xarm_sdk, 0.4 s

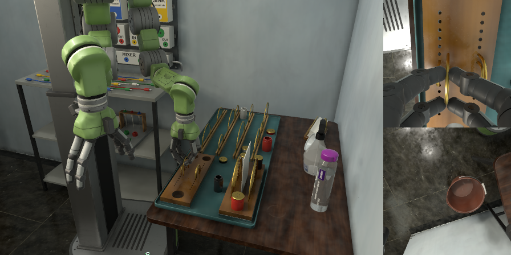R 202 -536 275, 0 0 -100, 48 88 0, 126, tips 18 -74 147, 18 74 147, -18 74 147, -18 -74 147. L 334 -187 89, 0 1 -100, 99 -17 0, 0, tips 18 8 147, 18 -8 147, -18 -8 146, -18 8 147. Base. Camera 511 -1138 698, -14 88 -45, 99 16 -1
right.set_servo_cartesian([202.3, -535.9, 275.4, 179.9, -0.3, 151.3])
right.set_gripper_position(850)
right.move_thumb(18.4, -73.8, 146.7)
right.move_index(18.4, 73.7, 146.7)
right.move_middle(-18.4, 73.7, 146.7)
right.move_ring(-18.4, -73.7, 146.7)
left.set_servo_cartesian([333.5, -187.1, 89.3, -179.7, -0.2, 80.1])
left.set_gripper_position(0)
left.move_thumb(18.2, 7.8, 146.6)
left.move_index(18.4, -8.1, 147.2)
left.move_middle(-18.4, -8.3, 146.4)
left.move_ring(-18.4, 7.7, 146.5)
base.move(0.0, 0.0, 0.0)

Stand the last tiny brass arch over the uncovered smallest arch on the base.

right.set_servo_cartesian([202.1, -535.9, 274.7, 179.8, -0.3, 151.3])
right.move_index(18.4, 73.6, 146.7)
right.move_middle(-18.4, 73.6, 146.7)
left.set_servo_cartesian([325.4, -185.4, 88.1, -179.9, 0.0, 80.1])
left.move_thumb(18.2, 3.1, 144.5)
left.move_index(18.4, -0.7, 144.2)
left.move_middle(-18.4, -2.7, 144.2)
left.move_ring(-18.4, 2.6, 144.3)
base.move(0.0, 0.1, 0.0)
